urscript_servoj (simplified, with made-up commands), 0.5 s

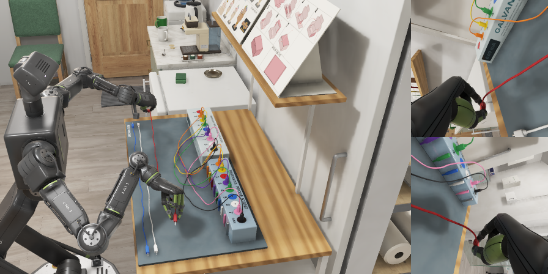R joints 44 47 -34 122 5 -114 26, 478 -375 118, 0 -61 -79, 96 -23 18, 0, tips 15 37 124, 16 58 126, 7 44 67, -10 40 59, -21 39 53. L joints 76 71 -79 125 30 -97 48, 459 410 100, 1 59 -80, -98 -16 -13, 0, tips 15 -36 124, 16 -57 126, 7 -44 66, -10 -41 58, -21 -40 53. Torso joints 416. Base. Camera 342 -1471 1148, 18 82 -54, 98 -20 2
right: servoj([0.7640, 0.8181, -0.5964, 2.1241, 0.0889, -1.9950, 0.4454])
right: rq_move(255)
right: set_thumb([0.015, 0.037, 0.124])
right: set_index([0.016, 0.058, 0.126])
right: set_middle([0.007, 0.044, 0.067])
right: set_ring([-0.010, 0.040, 0.059])
right: set_little([-0.021, 0.039, 0.053])
left: servoj([1.3328, 1.2355, -1.3745, 2.1748, 0.5234, -1.6855, 0.8433])
left: rq_move(255)
left: set_thumb([0.015, -0.036, 0.124])
left: set_index([0.016, -0.057, 0.126])
left: set_middle([0.007, -0.044, 0.066])
left: set_ring([-0.010, -0.041, 0.058])
left: set_little([-0.021, -0.040, 0.053])
set_torso([0.416])
set_base([0.000, 0.000, 0.0000])

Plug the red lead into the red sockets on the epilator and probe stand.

right: servoj([1.2501, 0.7415, -1.0043, 1.8651, 0.3627, -2.0150, 0.9726])
right: set_thumb([0.018, 0.059, 0.115])
right: set_index([0.020, 0.036, 0.116])
right: set_middle([0.007, 0.045, 0.063])
right: set_ring([-0.010, 0.042, 0.057])
right: set_little([-0.022, 0.041, 0.051])
left: servoj([1.4399, 1.1794, -1.2866, 1.9579, 0.7080, -1.5924, 0.9392])
left: set_thumb([0.018, -0.049, 0.120])
left: set_index([0.018, -0.043, 0.120])
left: set_middle([0.007, -0.045, 0.062])
left: set_ring([-0.011, -0.042, 0.056])
left: set_little([-0.021, -0.041, 0.051])
set_base([0.000, 0.000, -0.0002])
